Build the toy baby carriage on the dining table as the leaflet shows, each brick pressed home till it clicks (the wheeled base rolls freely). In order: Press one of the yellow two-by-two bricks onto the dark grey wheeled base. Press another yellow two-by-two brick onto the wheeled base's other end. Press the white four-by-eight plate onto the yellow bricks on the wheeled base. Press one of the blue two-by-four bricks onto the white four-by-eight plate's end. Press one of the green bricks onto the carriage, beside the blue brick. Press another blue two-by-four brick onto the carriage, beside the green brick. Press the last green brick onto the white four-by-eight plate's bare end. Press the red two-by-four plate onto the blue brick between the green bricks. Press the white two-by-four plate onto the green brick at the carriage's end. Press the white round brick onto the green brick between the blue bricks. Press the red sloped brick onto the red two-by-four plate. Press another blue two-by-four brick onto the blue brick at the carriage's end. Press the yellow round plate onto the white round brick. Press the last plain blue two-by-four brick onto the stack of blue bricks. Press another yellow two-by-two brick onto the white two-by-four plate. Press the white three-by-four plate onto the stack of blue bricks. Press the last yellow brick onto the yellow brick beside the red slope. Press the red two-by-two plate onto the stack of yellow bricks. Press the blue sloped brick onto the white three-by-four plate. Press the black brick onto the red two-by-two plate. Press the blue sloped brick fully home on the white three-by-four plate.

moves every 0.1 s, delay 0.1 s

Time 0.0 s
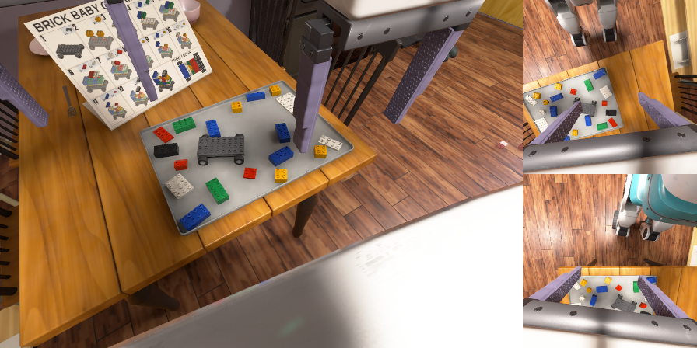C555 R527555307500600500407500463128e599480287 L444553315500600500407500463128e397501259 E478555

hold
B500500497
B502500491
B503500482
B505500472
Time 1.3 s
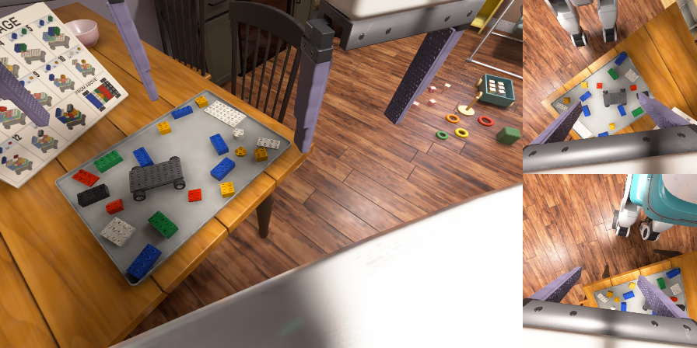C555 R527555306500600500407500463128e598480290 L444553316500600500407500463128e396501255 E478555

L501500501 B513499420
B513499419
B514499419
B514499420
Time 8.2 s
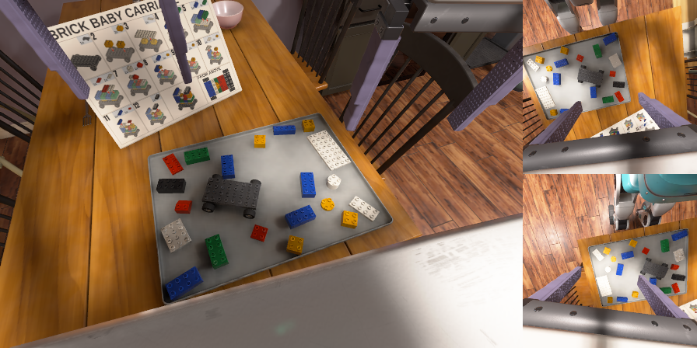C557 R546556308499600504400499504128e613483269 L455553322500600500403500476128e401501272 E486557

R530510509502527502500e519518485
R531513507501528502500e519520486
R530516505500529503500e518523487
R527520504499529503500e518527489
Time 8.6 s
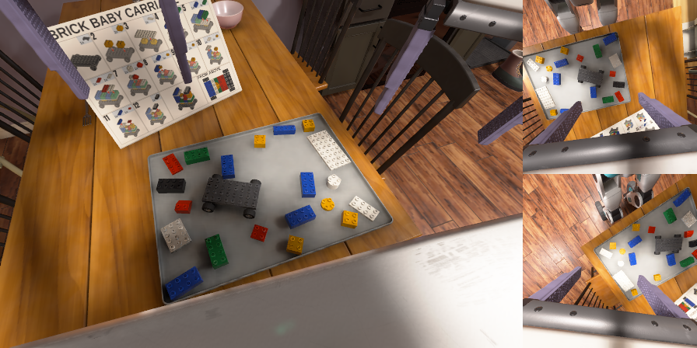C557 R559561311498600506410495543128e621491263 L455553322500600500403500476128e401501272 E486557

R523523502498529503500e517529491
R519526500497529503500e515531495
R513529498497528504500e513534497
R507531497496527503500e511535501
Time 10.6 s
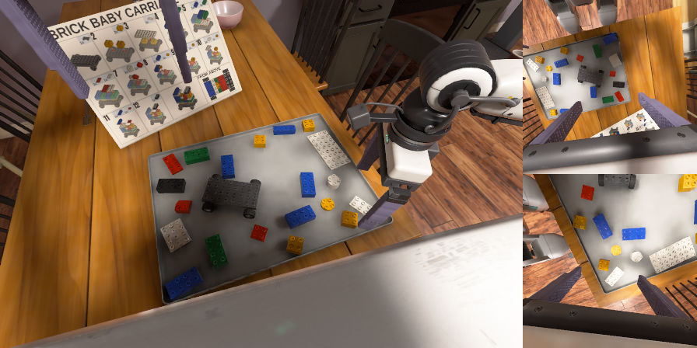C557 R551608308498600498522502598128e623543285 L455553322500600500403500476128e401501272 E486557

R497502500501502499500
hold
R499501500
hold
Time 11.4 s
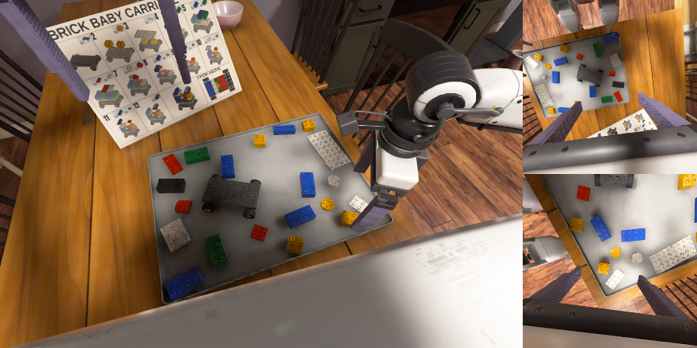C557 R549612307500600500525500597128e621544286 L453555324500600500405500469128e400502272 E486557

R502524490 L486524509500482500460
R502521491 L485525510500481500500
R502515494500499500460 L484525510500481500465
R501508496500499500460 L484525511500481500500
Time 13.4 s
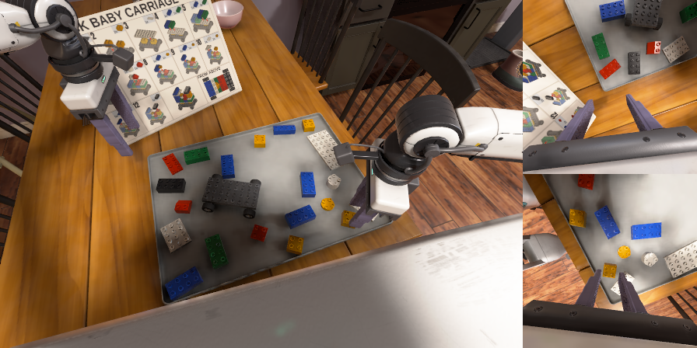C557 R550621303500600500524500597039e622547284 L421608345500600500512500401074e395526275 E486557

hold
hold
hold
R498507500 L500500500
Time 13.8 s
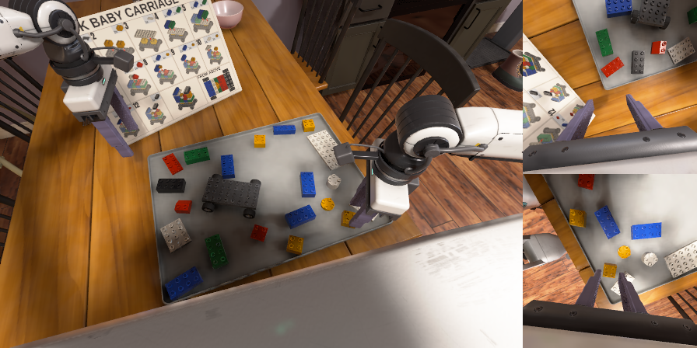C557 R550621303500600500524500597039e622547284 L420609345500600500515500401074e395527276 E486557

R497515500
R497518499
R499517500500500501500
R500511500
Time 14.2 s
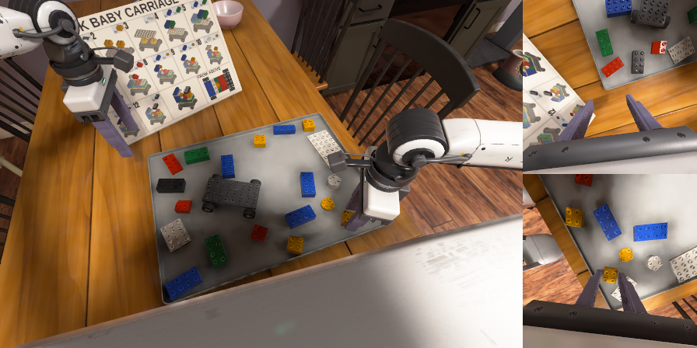C557 R549628303500600500524500597039e621550284 L420609345500600500515500401074e395527276 E486557

hold
hold
R500500500500500500461
hold
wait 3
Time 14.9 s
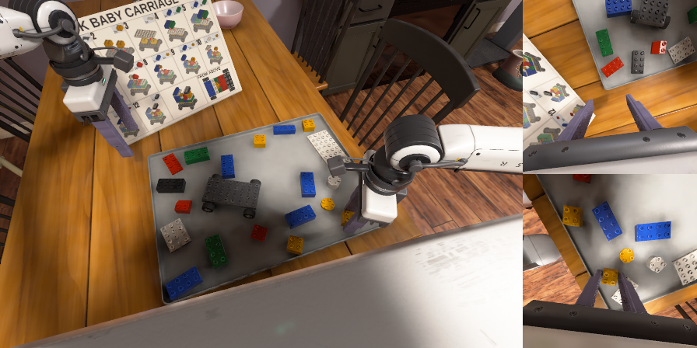C557 R549629303499600500524500597031e621550284 L420609345500600500515500401074e395527276 E486557

hold
R500498500
R500492500
R498486501
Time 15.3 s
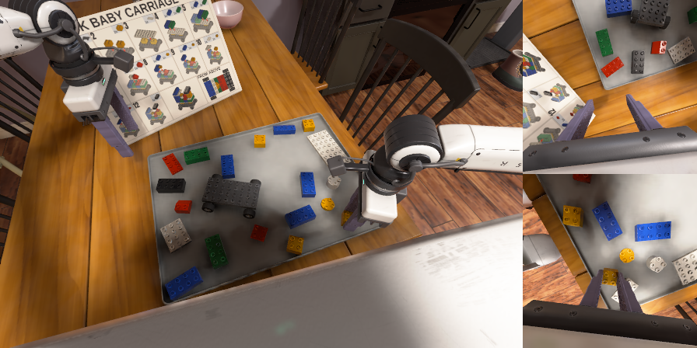C557 R549629303499600500524500597030e621550284 L420609345500600500515500401074e395527276 E486557

R488480503e491496513
R476478505500499500500e482503523
R464485508500498499500e469513533
R455493510499498500500e459517537
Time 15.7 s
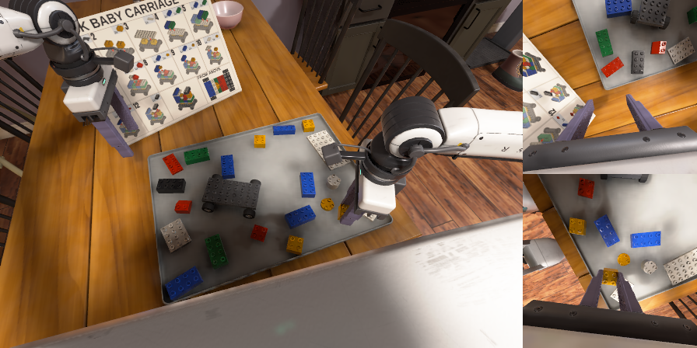C557 R542620305500600500523500597030e614551293 L420609346500600500515500401074e395527276 E486557

R451495511500498500500
R451496511500498500500
R451496511501498501500
R451496511501498501500
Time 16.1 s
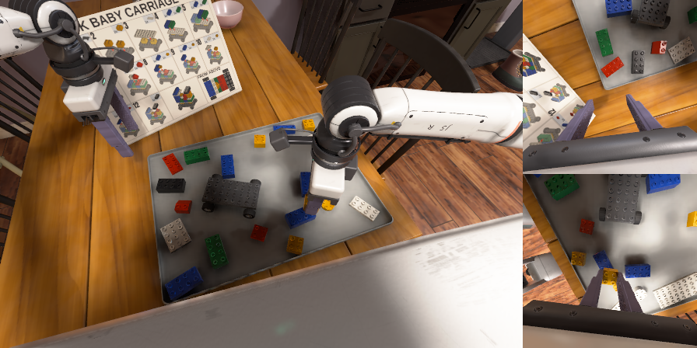C557 R524618309500600499521501598030e598556305 L420609345500600500515500401074e395527276 E486557

R451496511501498501500
R452496511500498500500
R455497510500498501500
R460499509500498501500
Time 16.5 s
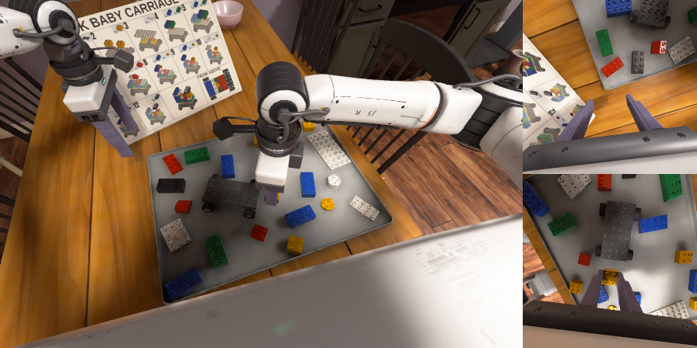C557 R502616314500600499518501598030e577558313 L420609345500600500515500401074e395527276 E486557

R472504507
R484508504
R494506501
hold
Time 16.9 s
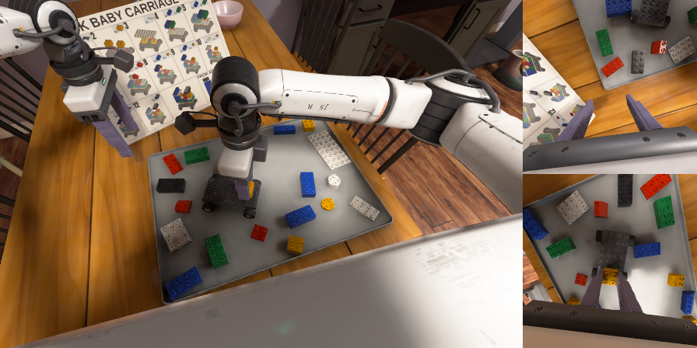C557 R489618317500600499516501599030e564559315 L420609345500600500515500401074e395527276 E486557

hold
R500502501501500500500
R500504501
R500504501
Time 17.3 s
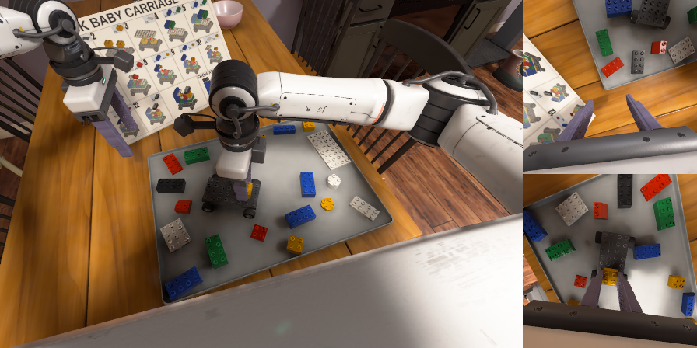C557 R489618317500600500516500599030e564559315 L420609345500600500515500401074e395527276 E486557

R501503501
R501503500
R500504500
R500505499
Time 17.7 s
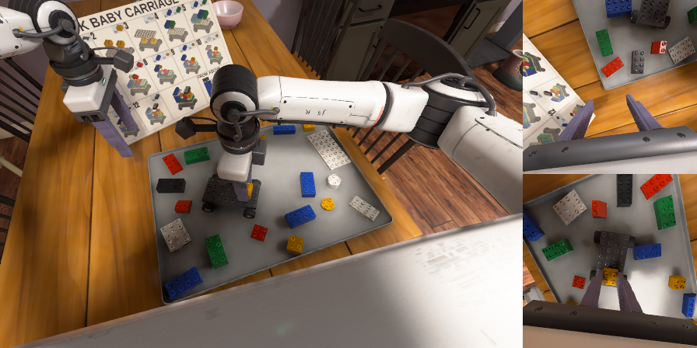C557 R489620317500600500516500599030e564559315 L420609345500600500515500401074e395527276 E486557

R500507499499500499500
R501508499
R501509499
R502510499
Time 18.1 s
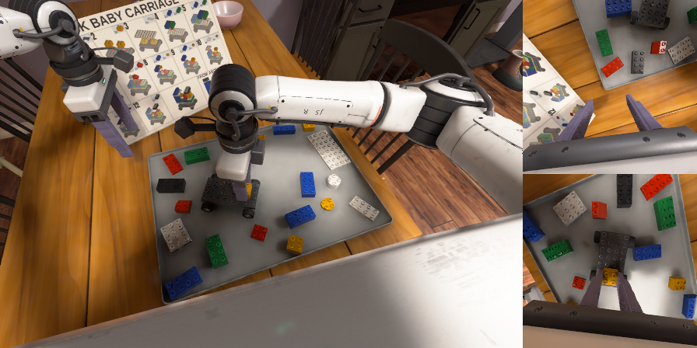C557 R489620317500600500516500599030e564559315 L420609346500600500515500401074e395527276 E486557

hold
R502507499
R502505499
R501505499501500500500
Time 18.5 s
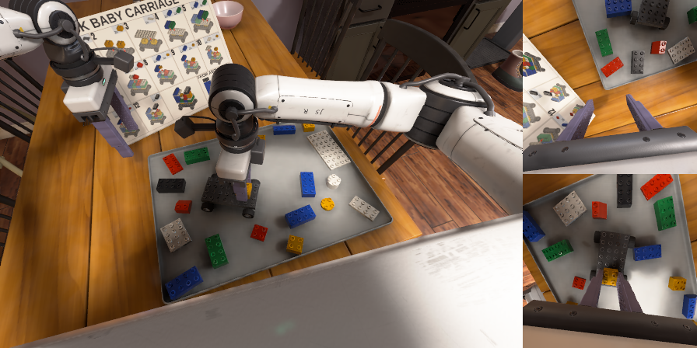C557 R489620317500600499516501599030e564559315 L420609346500600500515500401074e395527276 E486557

R501505499
hold
hold
hold
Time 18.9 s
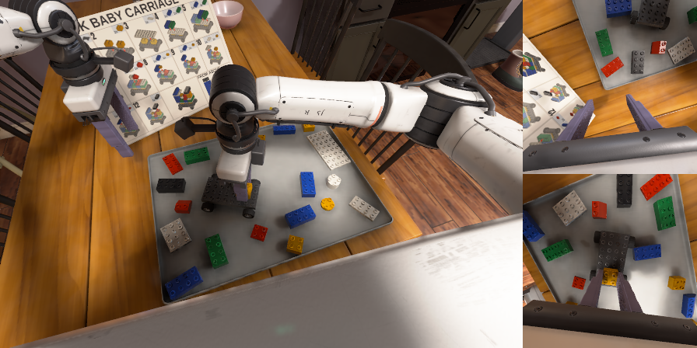C557 R489620317500600500516500599030e564559315 L420609346500600500515500401074e395527276 E486557

R501501499
R501497499
hold
R499498500
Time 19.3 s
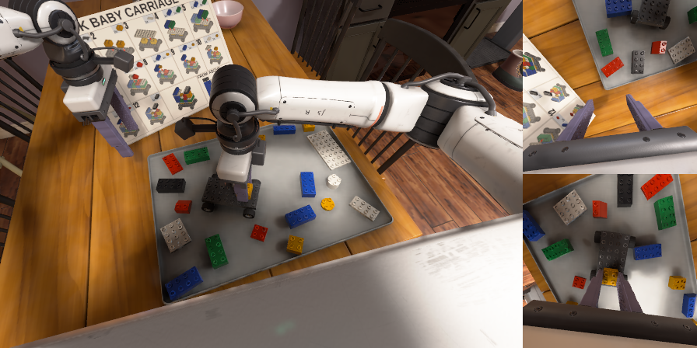C557 R489619317500600500516500599030e564559315 L420609345500600500515500401074e395527276 E486557

hold
R500501500
R500502500
R500502499
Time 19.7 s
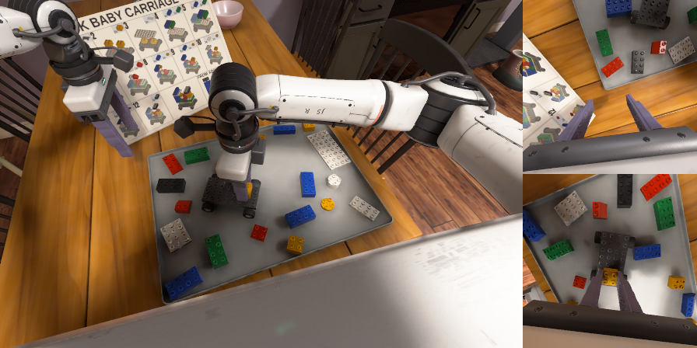C557 R489619317500600500516500599030e564559315 L420609345500600500515500401074e395527276 E486557

R500502499
hold
R500502500
R500503500
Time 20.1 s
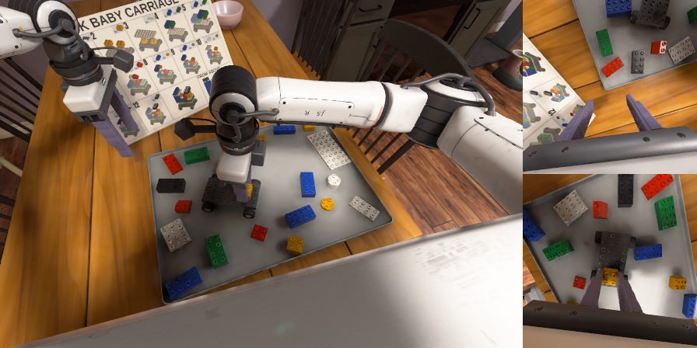C557 R489620317500600500516500599030e564559315 L420609345500600500515500401074e395527276 E486557

R500505500
R500507500499500499500
R501508500
R502509500
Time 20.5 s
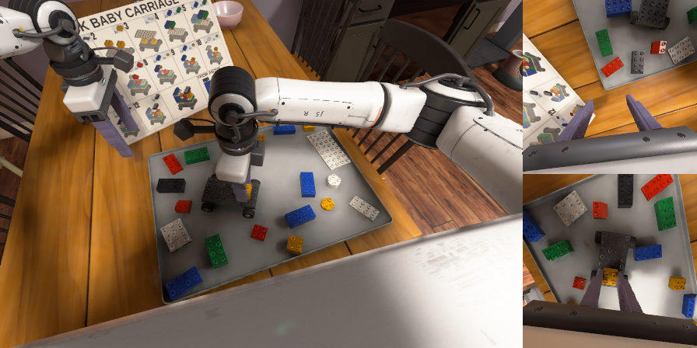C557 R488620317500600501516499599030e563559315 L420609346500600500515500401074e395527276 E486557

hold
hold
R502508500
R502505500499500500500
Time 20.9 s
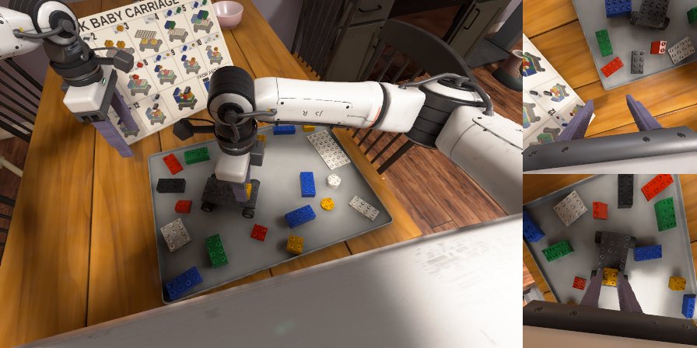C557 R488620317500600501516499599030e563559315 L420609346500600500515500401074e395527276 E486557

hold
hold
hold
hold
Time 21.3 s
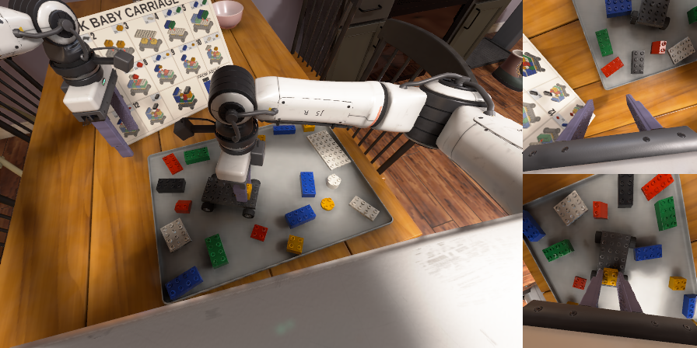C557 R489620317500600500516500599030e564559315 L420609346500600500515500401074e395527276 E486557

R501501500
R501497500
hold
R500498501
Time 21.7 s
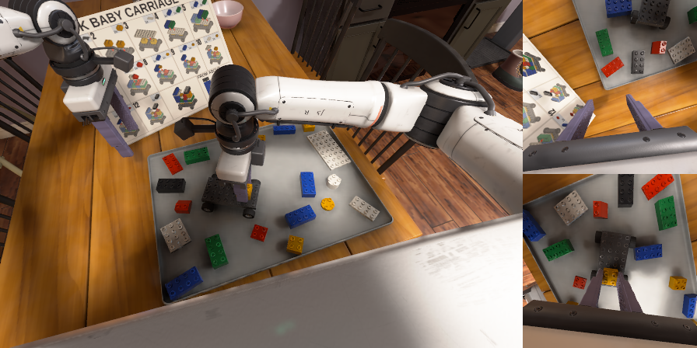C557 R489619317500600500516500599030e564559315 L420609345500600500515500401074e395527276 E486557

R500500501
hold
R500502500
R500503500
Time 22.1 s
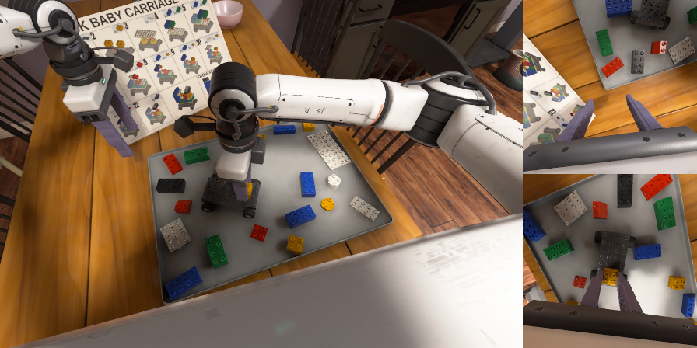C557 R489619317500600500516500599030e564559315 L420609345500600500515500401074e395527276 E486557

hold
R500501501
R500502500
R500503499
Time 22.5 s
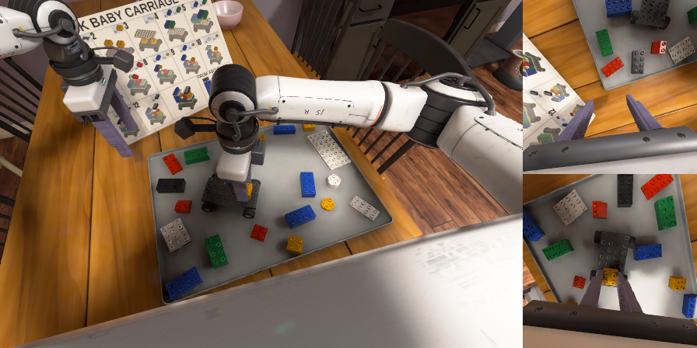C557 R489620317500600500516500599030e564559315 L420609345500600500515500401074e395527276 E486557

R500506499
R500508499
R501510499499500499500
R502512498
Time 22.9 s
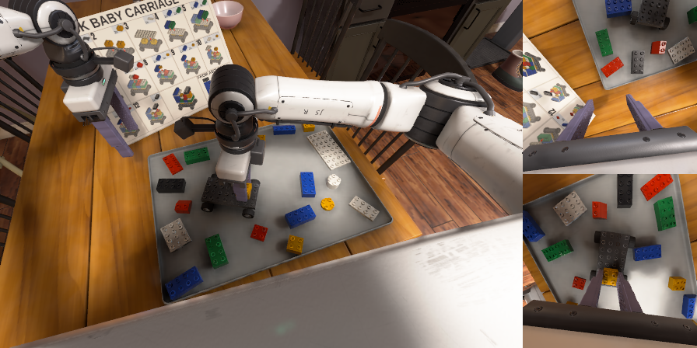C557 R488620317500600500516500599030e563559315 L420609346500600500515500401074e395527276 E486557

hold
hold
R502509499
R502506499501500500500
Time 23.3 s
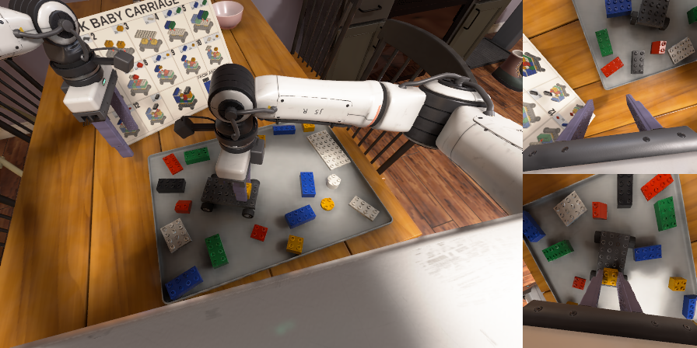C557 R488620318500600499516501599030e563559315 L420609346500600500515500401074e395527276 E486557

R502505499
R501505499
hold
hold
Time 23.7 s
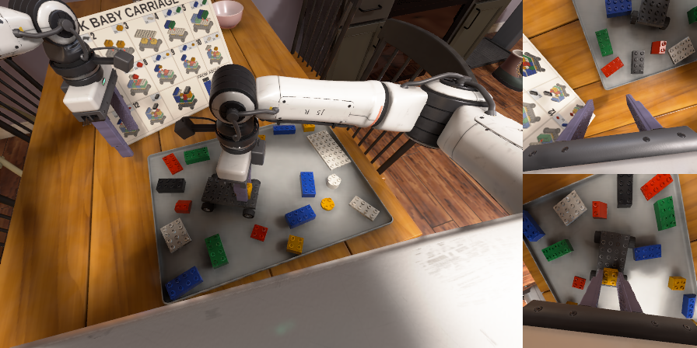C557 R489620317499600500516500599030e564559315 L420609346500600500515500401074e395527276 E486557

hold
R501501499
R501497499
hold
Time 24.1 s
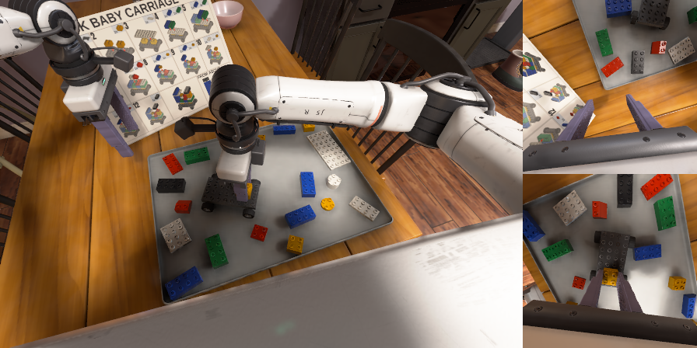C557 R489620317500600500516500599030e564559315 L420609345500600500515500401074e395527276 E486557

R499498500
R499500500
R499501500
R500502500
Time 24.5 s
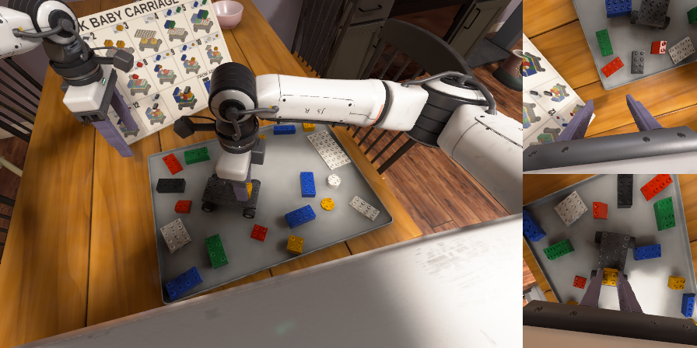C557 R489619317500600500516500599030e564559315 L420609345500600500515500401074e395527276 E486557

R500503500
R500502500
R500501499
R500502499
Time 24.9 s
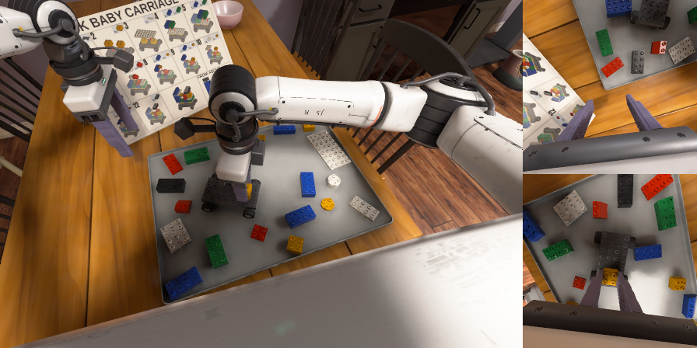C557 R489620317500600500516500599030e564559315 L420609345500600500515500401074e395527276 E486557

R500504500
R500506500499500499500
R501508500
R502510500
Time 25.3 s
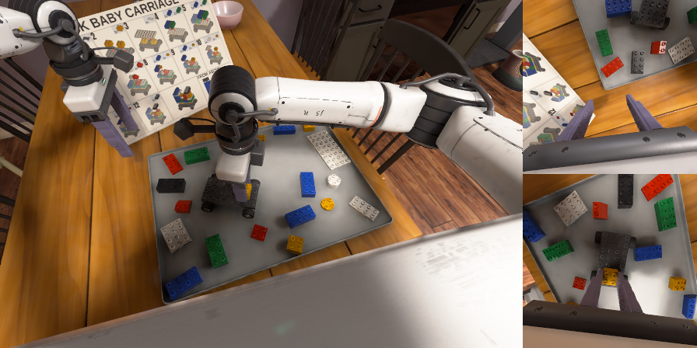C557 R488620317500600500516500599030e563559315 L420609346500600500515500401074e395527276 E486557

R501509499
hold
hold
R502505500
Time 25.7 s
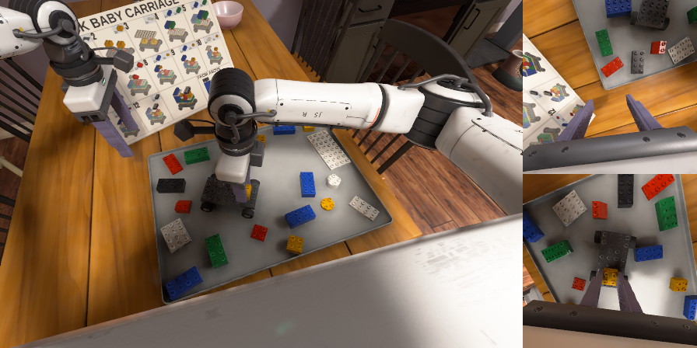C557 R488621317500600500516500599030e563560315 L420609346500600500515500401074e395527276 E486557

R502502500500500500500
R501501500
hold
hold
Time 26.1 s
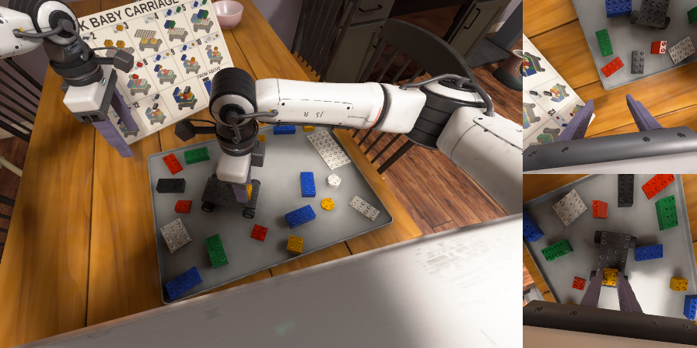C557 R489621317500600500516500599030e564560315 L420609345500600500515500401074e395527276 E486557

hold
hold
R500501500500500500514
hold
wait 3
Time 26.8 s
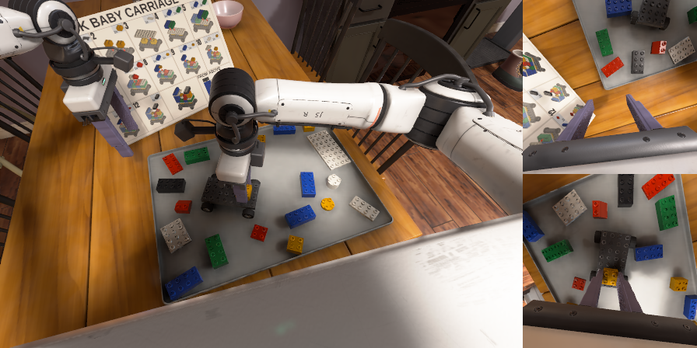C557 R489621317500600500516500599034e564560315 L420609345500600500515500401074e395527276 E486557

hold
R500496500
R500489500
R501480503
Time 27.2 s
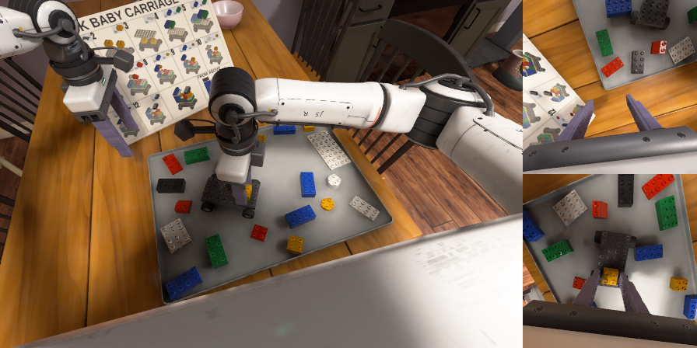C557 R489620317500600500516500599044e564559315 L420609345500600500515500401074e395527276 E486557

R502472506500499500500
R503475517500498500500
R506487534500497500500
R509500545500496500500
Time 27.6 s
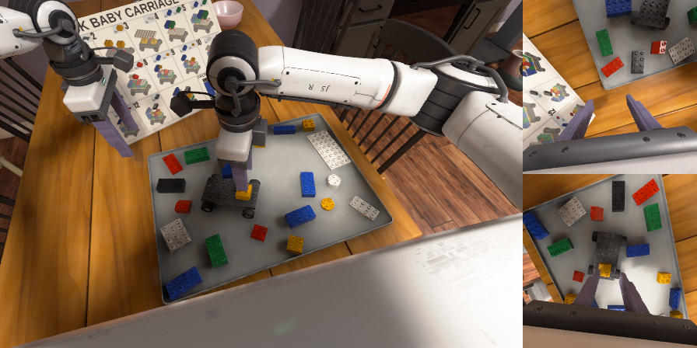C557 R490610322500600500514500599044e564554317 L420609346500600500515500401074e395527276 E486557

R510509548500495500500
R509515548500495500500
R509519547501496500500
R508519545501496500500
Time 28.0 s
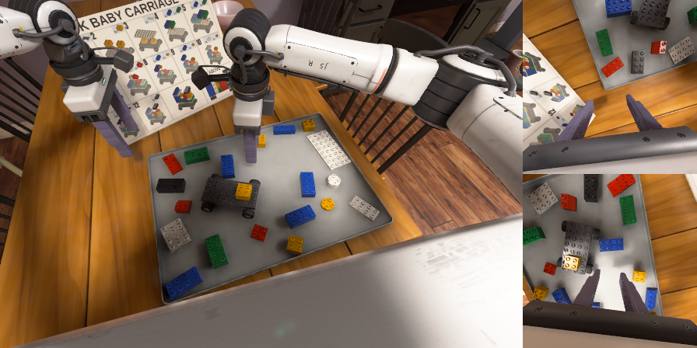C557 R495615346500600499507501600044e564552317 L420609345500600500515500401074e395527276 E486557

R507518542501496500500
R506515535501496500500
R504511525
R502506514
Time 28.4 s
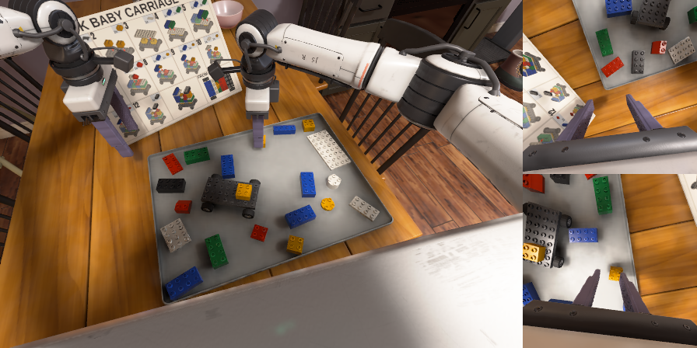C557 R497621360500600499502501600044e560552317 L420609345500600500515500401074e395527276 E486557

R501503505
hold
hold
hold
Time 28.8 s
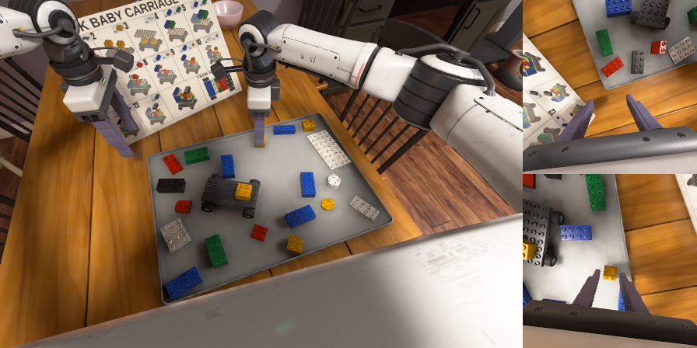C557 R498622362500600500501500600044e558552317 L420609345500600500515500401074e395527276 E486557

R500506500
R501512500500502500500
R501515500
R500513500
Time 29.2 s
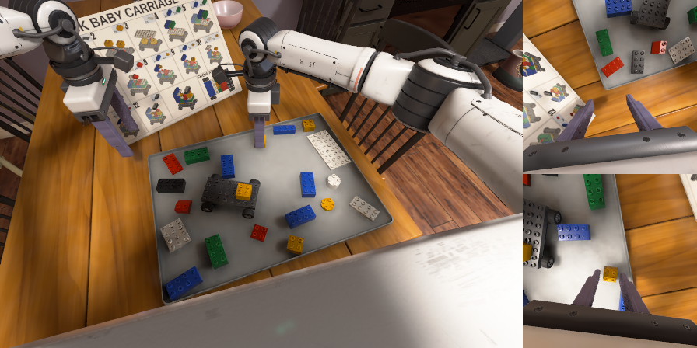C557 R498626362500600500503500600044e558553317 L420609345500600500515500401074e395527276 E486557

R499508500
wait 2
R500500500500500500460
R500500500500500500460
R500500500500500500460
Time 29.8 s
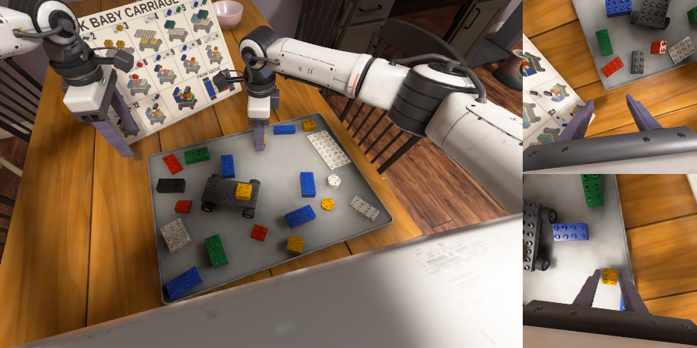C557 R498629362500600500503500600044e557555317 L420609345500600500515500401074e395527276 E486557

R500500500500500500460
hold
hold
R500498500
R500493500
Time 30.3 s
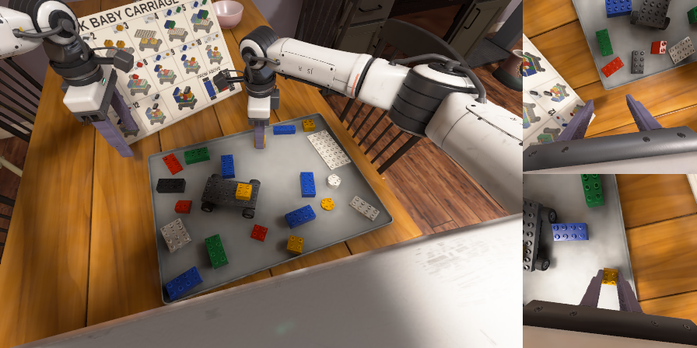C557 R498629362500600500503500600030e557555317 L420609345500600500515500401074e395527276 E486557

R499486498
R494480490500501500500
R489477481500502500500
R483482470500503500500
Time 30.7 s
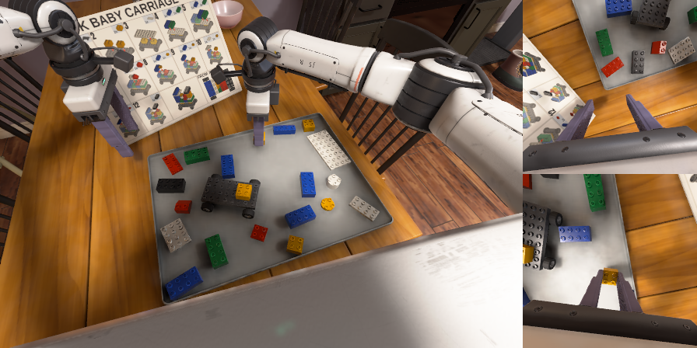C557 R497623360500600500504500600030e558553317 L420609345500600500515500401074e395527276 E486557

R478490461500503500500
R475494457499503499500
R475495457499504499500
R475496457499504500500
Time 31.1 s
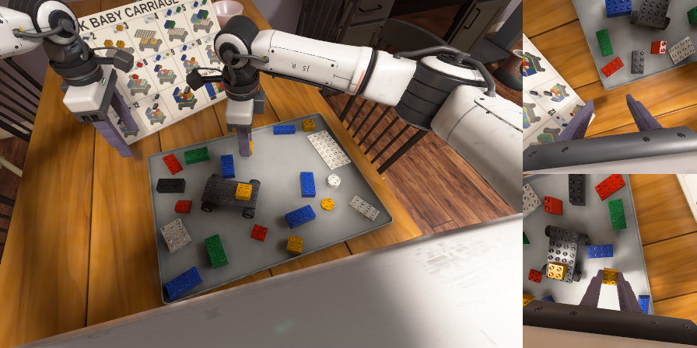C557 R486617342500600500509500600030e556553317 L420609345500600500515500401074e395527276 E486557

R476497457500503501500
R477498460500503500500e484508496
R480500464499503500500e483509495
R486505475499502500500
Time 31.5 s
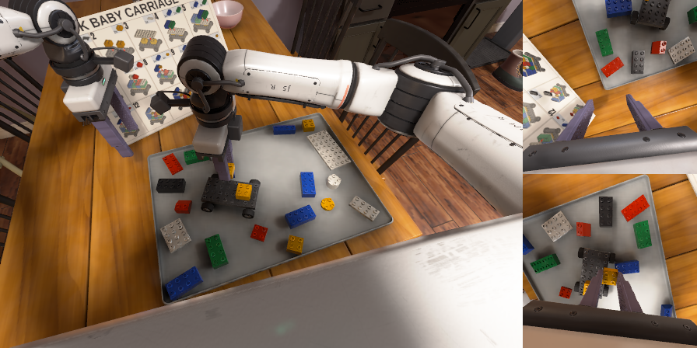C557 R477616327500600501514499599030e551555316 L420609345500600500515500401074e395527276 E486557

R492508487
R497506495
hold
R500500500
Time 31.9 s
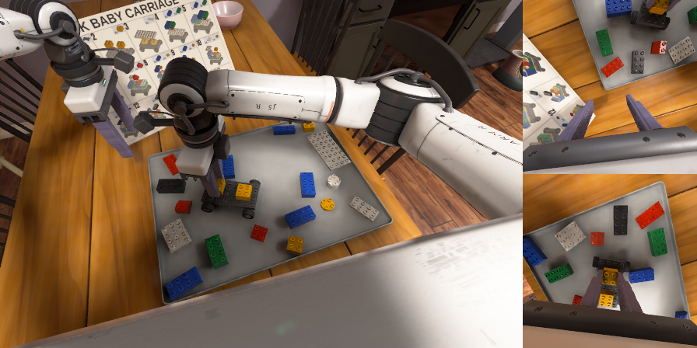C557 R473619319500600500516500599030e548558315 L420609345500600500515500401074e395527276 E486557

R500500500500501500500
hold
hold
R500502501
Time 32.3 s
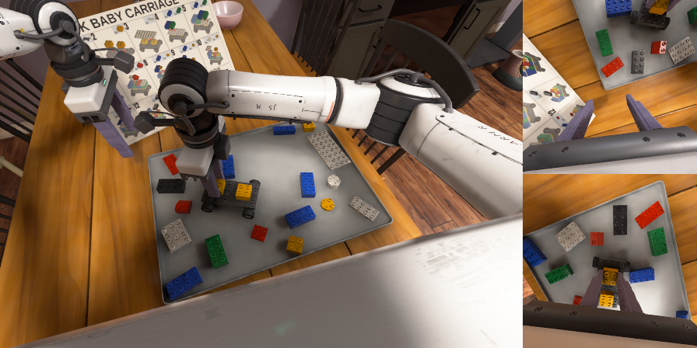C557 R473619319500600500516500599030e548558315 L420609345500600500515500401074e395527276 E486557

R499503501
R499503501
R500503500
R500504500
